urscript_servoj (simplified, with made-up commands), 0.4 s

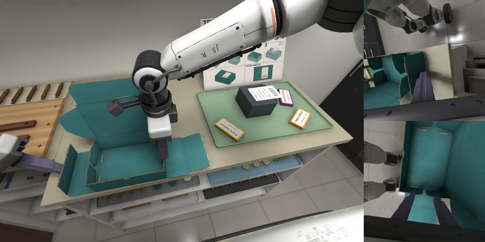R joints 111 10 -119 100 -72 63 -9, 408 -12 919, 1 1 -100, 100 -2 1, 55. L joints 23 63 -25 98 98 -84 17, 413 294 878, 0 -56 -83, 1 83 -56, 0. Torso joints 380. Base. Head -12 50. Camera 144 -16 1345, 63 -13 -77, -21 -98 0
right: servoj([1.9413, 0.1720, -2.0768, 1.7385, -1.2511, 1.0946, -0.1555])
right: rq_move(145)
left: servoj([0.4097, 1.1072, -0.4326, 1.7133, 1.7173, -1.4632, 0.2970])
left: rq_move(255)
set_torso([0.380])
set_base([0.000, 0.000, 0.0000])
set_head([-0.2075, 0.8733])

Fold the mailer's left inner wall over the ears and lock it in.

right: servoj([1.9270, 0.1671, -2.0874, 1.7342, -1.2575, 1.0858, -0.1558])
right: rq_move(144)
left: servoj([0.4942, 1.1016, -0.4481, 1.8096, 1.6841, -1.5180, 0.4384])
set_base([0.000, 0.000, -0.0003])
set_head([-0.2052, 0.8725])
